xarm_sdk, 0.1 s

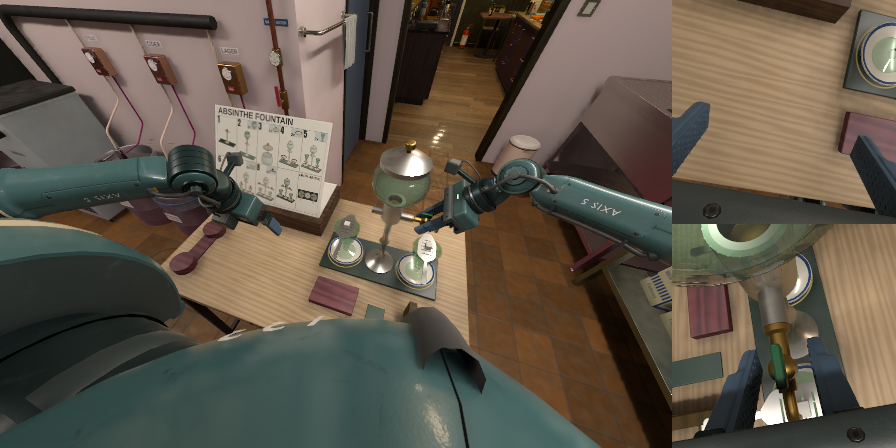R 519 -42 230, -1 61 -79, 100 2 0, 36. L 366 330 243, 34 0 -94, 0 -100 0, 110. Base. Head 20 49. Camera 103 27 642, 62 23 -75, 35 -94 0
right.set_servo_cartesian([518.7, -41.9, 230.2, -179.9, -37.7, 91.0])
right.set_gripper_position(282)
left.set_servo_cartesian([366.0, 329.8, 242.7, 180.0, -20.1, 0.1])
left.set_gripper_position(850)
base.move(0.0, 0.0, 0.0)
head.move(20.4, 48.7)

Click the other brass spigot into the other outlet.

right.set_servo_cartesian([519.3, -44.8, 234.7, -179.9, -37.7, 91.0])
left.set_servo_cartesian([366.0, 330.0, 242.6, 180.0, -20.1, 0.1])
